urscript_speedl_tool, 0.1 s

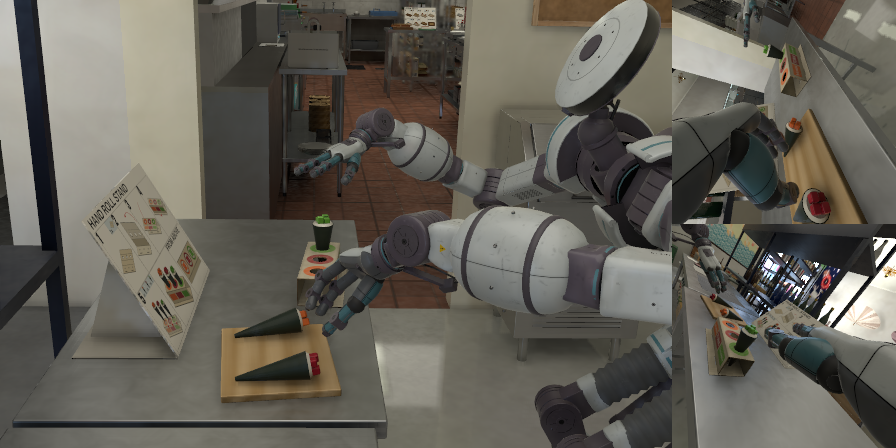R -1 522 1814, -28 91 -31, -59 -42 -69, 59, tips 89 108 107, 47 180 116, 8 194 121. L -8 552 1162, -60 80 -9, 26 8 -96, 52, tips 21 -22 153, 30 -95 154, 5 -95 154. Base. Camera 660, 1 31 95, 100 -2 0

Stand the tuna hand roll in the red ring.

speedl(in_tool([0.000, 0.000, 0.000, 0.00, 0.00, 0.00]), a=5) # right
rq_move(130) # right
set_thumb([0.000, 0.000, 0.000]) # right
set_index([0.000, 0.000, 0.000]) # right
set_middle([0.000, 0.000, 0.000]) # right
speedl(in_tool([0.034, 0.132, 0.077, 0.04, -0.29, 0.47]), a=5) # left
rq_move(143) # left
set_thumb([0.000, 0.000, 0.000]) # left
set_index([0.000, 0.000, 0.000]) # left
set_middle([0.000, 0.000, 0.000]) # left
set_base([0.000, 0.000, 0.00])
